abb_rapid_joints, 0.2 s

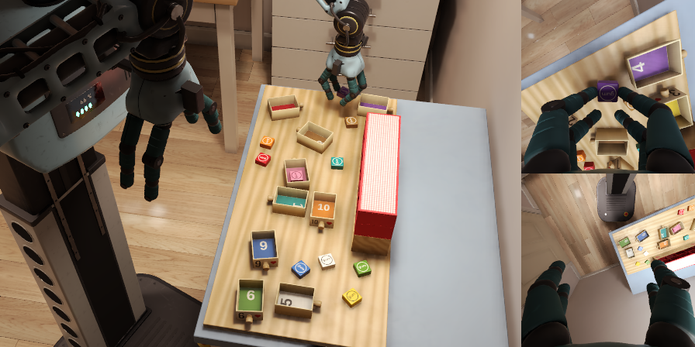R joints 131 38 -92 113 129 -98 -13, 334 -93 1313, 0 0 -100, 0 100 0, 112, tips 19 -66 131, 19 66 131, -19 66 131, -19 -66 131. L joints 73 96 -118 87 -84 46 -16, 262 588 873, -2 0 -100, 100 -7 -2, 25, tips 19 20 131, 19 -21 131, -19 -17 131, -19 17 131. Torso joints 831. Base. Camera 718 -492 1873, -36 56 -74, 85 53 -1
T_ROB_R: MoveAbsJ [131.1,37.6,-92.3,112.8,129.2,-98.0,-12.6], vmax, fine, tool0;
T_ROB_R: g_MoveTo 111.7;
T_ROB_R: Set_thumb [18.6,-65.8,131.2];
T_ROB_R: Set_index [18.6,65.7,131.2];
T_ROB_R: Set_middle [-18.6,65.7,131.2];
T_ROB_R: Set_ring [-18.6,-65.7,131.2];
T_ROB_L: MoveAbsJ [72.6,96.2,-118.4,86.5,-84.4,45.5,-16.1], vmax, fine, tool0;
T_ROB_L: g_MoveTo 25.2;
T_ROB_L: Set_thumb [18.6,20.2,131.0];
T_ROB_L: Set_index [18.6,-21.2,130.8];
T_ROB_L: Set_middle [-18.6,-17.2,130.5];
T_ROB_L: Set_ring [-18.6,17.4,130.5];
Set_torso [831.3];
Set_base [0.0,0.0,0.0];

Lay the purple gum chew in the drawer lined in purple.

T_ROB_R: MoveAbsJ [131.0,37.5,-92.3,112.6,129.1,-98.0,-12.7], vmax, fine, tool0;
T_ROB_L: MoveAbsJ [72.7,82.5,-116.2,68.0,-73.8,53.6,-7.0], vmax, fine, tool0;
T_ROB_L: g_MoveTo 10.6;
T_ROB_L: Set_thumb [18.6,18.9,130.2];
T_ROB_L: Set_index [18.6,-18.4,130.1];
T_ROB_L: Set_middle [-18.6,-17.6,130.4];
T_ROB_L: Set_ring [-18.6,17.8,130.4];
Set_base [0.1,-0.1,0.0];
